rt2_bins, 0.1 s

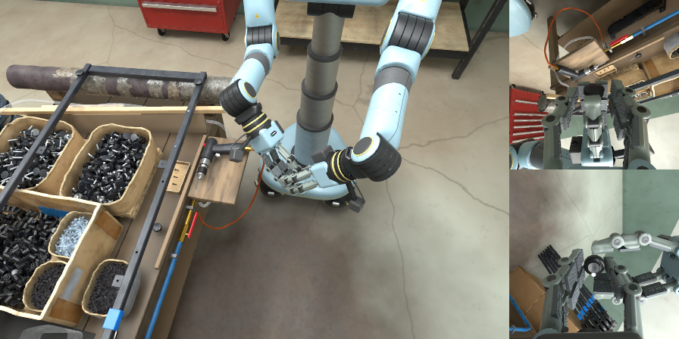R 594 -28 271, 45 64 -63, 17 63 76, 27. L 597 -24 276, -16 -62 -77, 83 -50 23, 43. Camera 990 3 938, -51 -16 -84, -21 98 -6

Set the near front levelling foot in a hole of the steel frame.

0 128 128 128 128 128 128 211 128 128 128 128 128 128 151
